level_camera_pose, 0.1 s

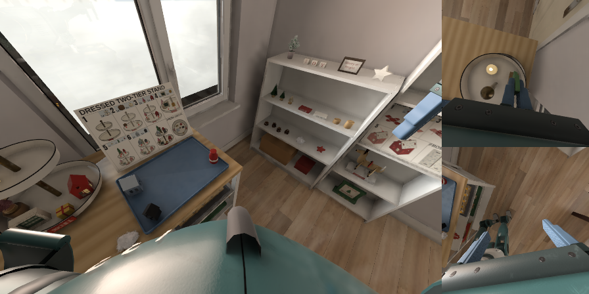R 362 155 181, 0 100 0, 99 0 -11, 110. L -715 235 291, -27 93 -23, -68 -1 73, 6. Base. Head 6 46. Camera 579, 0 72 70, 100 0 0
R590539295500600500599500489110 L321559323473593477432499573006 B500500500 E500500

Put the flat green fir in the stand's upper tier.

L321564322474594477432499573000 E500499
